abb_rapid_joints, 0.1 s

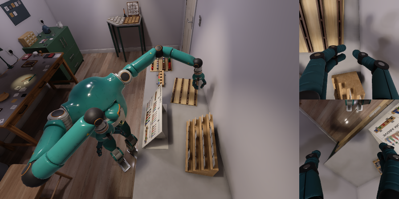R joints 104 57 -50 112 115 -110 -5, 352 -119 366, 0 0 -100, 0 100 0, 126, tips 0 -75 146, 12 74 147, -12 74 147. L joints 57 105 -65 73 -72 65 13, 401 687 169, 19 10 -98, 85 48 22, 14, tips 0 16 145, 12 -15 146, -12 -15 147. Torso joints 477. Base. Camera 744 -174 1041, -49 43 -76, 73 68 -8
T_ROB_R: MoveAbsJ [104.4,57.0,-50.3,112.1,115.2,-110.2,-4.5], vmax, fine, tool0;
T_ROB_R: g_MoveTo 126.1;
T_ROB_R: Set_thumb [0.0,-74.9,145.6];
T_ROB_R: Set_index [11.5,73.6,146.7];
T_ROB_R: Set_middle [-11.5,73.6,146.7];
T_ROB_L: MoveAbsJ [57.0,104.5,-65.3,72.7,-71.8,64.9,13.1], vmax, fine, tool0;
T_ROB_L: g_MoveTo 14.0;
T_ROB_L: Set_thumb [0.0,16.2,145.2];
T_ROB_L: Set_index [11.5,-14.9,146.4];
T_ROB_L: Set_middle [-11.5,-14.8,146.7];
Set_torso [477.0];
Set_base [0.0,0.0,0.0];

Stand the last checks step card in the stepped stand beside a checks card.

T_ROB_L: MoveAbsJ [52.0,105.6,-67.3,66.5,-64.2,62.0,2.2], vmax, fine, tool0;
T_ROB_L: g_MoveTo 13.9;
T_ROB_L: Set_thumb [0.0,16.4,145.2];
T_ROB_L: Set_index [11.5,-14.3,146.7];
T_ROB_L: Set_middle [-11.5,-15.2,146.8];
